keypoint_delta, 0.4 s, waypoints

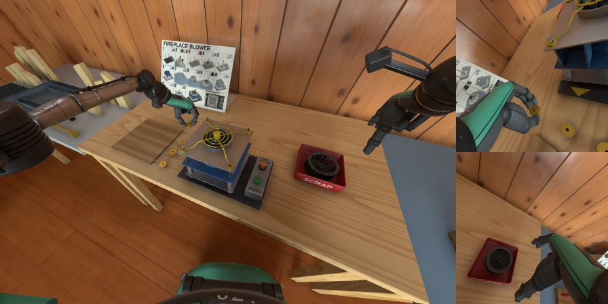R 348 253 272, 0 100 0, 63 0 78, 96, tips 15 -12 123, 23 106 124, 6 106 126, -10 40 66, -22 39 60. L -173 409 523, 0 100 2, -90 1 -44, 18, tips 15 -32 124, 24 -66 125, 6 -64 125, -10 -41 57, -22 -42 52. Base. Head 4 41. Camera 481, -1 75 66, 100 1 0

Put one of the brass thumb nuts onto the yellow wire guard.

R500499500t500500500i500500500m500501500r500500500l500500500 L501406498514500505487500492t501489497i499507498m500505498r499499499l501501500 B500500500
